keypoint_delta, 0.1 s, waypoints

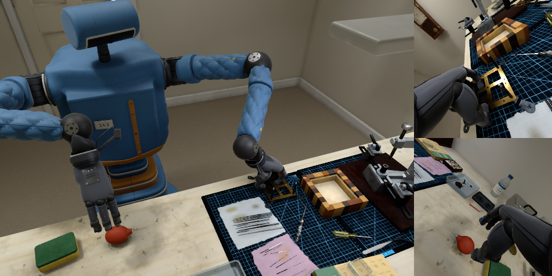R -237 579 446, 0 100 0, 45 0 -89, 61, tips 17 9 123, 27 87 125, 6 85 125, -16 85 121. L 217 700 650, 0 100 0, -88 0 -48, 19, tips 17 -21 107, 26 -70 108, 6 -44 73, -13 -40 65. Camera 701, 1 61 79, 100 -1 0

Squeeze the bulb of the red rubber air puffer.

R501500501501500495497500503t500503500i500499500m500499500r500500500 L501499499511500510484501495t501494499i500506499m500500497r500500497
